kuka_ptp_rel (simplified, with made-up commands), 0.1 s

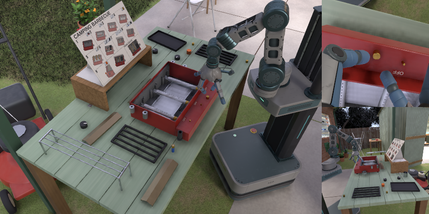R joints -39 72 3 135 0 42 -45, 413 -41 148, 0 0 -100, 98 20 0, 32, tips 0 -26 157, 124 0 138, 0 25 157, -123 0 139. Torso joints 587. Base. Camera 952 957 1167, -19 -67 -72, -96 28 -1

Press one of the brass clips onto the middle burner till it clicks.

PTP_REL {A1 0.36, A2 -0.82, A3 1.38, A4 0.95, A5 0.02, A6 -2.25, A7 -5.62}
GRIP(27.2)
SET_thumb({thumb_x 0.0, thumb_y 3.0, thumb_z -1.3})
SET_index({index_x -0.2, index_y 0.0, index_z 1.2})
SET_middle({middle_x 0.0, middle_y -5.1, middle_z -2.7})
SET_ring({ring_x 1.3, ring_y 0.0, ring_z 2.3})
